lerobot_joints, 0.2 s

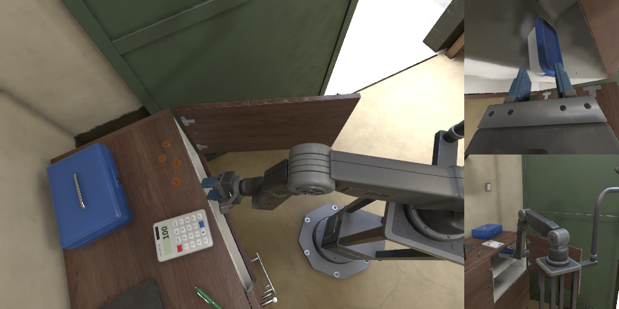R joints -14 71 99 -3 -63 -60, 566 98 85, 92 27 -30, 39 -40 83, 44. Camera 333 236 860, 24 -33 -91, -93 -35 -12
{"j1.pos": -13.9, "j2.pos": 70.9, "j3.pos": 99.0, "j4.pos": -3.0, "j5.pos": -62.7, "j6.pos": -59.8, "grip.pos": 47}

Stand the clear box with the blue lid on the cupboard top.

{"j1.pos": -13.2, "j2.pos": 74.7, "j3.pos": 94.0, "j4.pos": -6.7, "j5.pos": -65.6, "j6.pos": -63.4, "grip.pos": 47}
